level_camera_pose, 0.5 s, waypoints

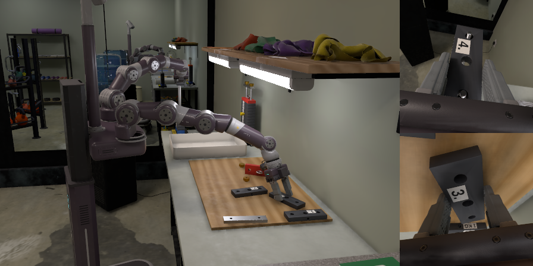R 351 627 1333, 31 90 -30, 80 -8 59, 50. L -135 277 2385, -13 50 85, 99 1 15, 50. Base. Camera 662, 0 26 97, 100 0 0
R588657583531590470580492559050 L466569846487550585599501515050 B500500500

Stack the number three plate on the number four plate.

R588657583531590471580492559040 L467591846487550585599501515039
